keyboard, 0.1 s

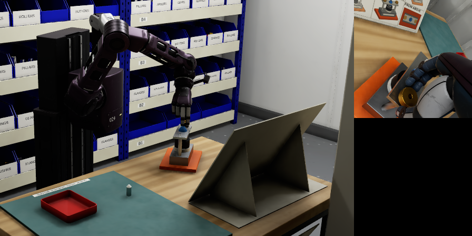R 53 634 1886, 0 100 1, -6 1 -100, 31, tips 13 17 104, 20 61 105, 5 61 105, -8 34 55, -18 32 50. Base. Camera 759, 1 31 95, 100 -4 0

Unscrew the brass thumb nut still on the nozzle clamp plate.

> x7 thumb 0 2 0 index 0 -2 0 middle 0 -2 0
